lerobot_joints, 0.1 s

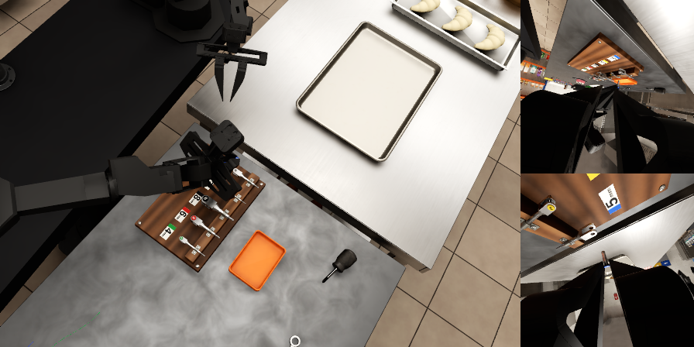R joints 48 34 66 34 36 -40, 452 64 94, 24 75 -62, -94 34 5, 7. L joints 32 -11 126 67 29 -83, 365 169 127, 36 -76 -55, 90 43 0, 15. Camera 610 -326 909, -11 43 -90, 86 49 13
{"right_j1.pos": 48.0, "right_j2.pos": 34.3, "right_j3.pos": 65.9, "right_j4.pos": 33.6, "right_j5.pos": 35.6, "right_j6.pos": -40.5, "right_grip.pos": 11, "left_j1.pos": 32.4, "left_j2.pos": -10.8, "left_j3.pos": 126.0, "left_j4.pos": 66.7, "left_j5.pos": 29.0, "left_j6.pos": -82.7, "left_grip.pos": 22}

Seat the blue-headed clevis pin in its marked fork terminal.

{"right_j1.pos": 47.6, "right_j2.pos": 34.6, "right_j3.pos": 66.5, "right_j4.pos": 35.0, "right_j5.pos": 35.1, "right_j6.pos": -42.5, "right_grip.pos": 6, "left_j1.pos": 32.4, "left_j2.pos": -10.8, "left_j3.pos": 126.0, "left_j4.pos": 66.7, "left_j5.pos": 29.0, "left_j6.pos": -82.7, "left_grip.pos": 22}
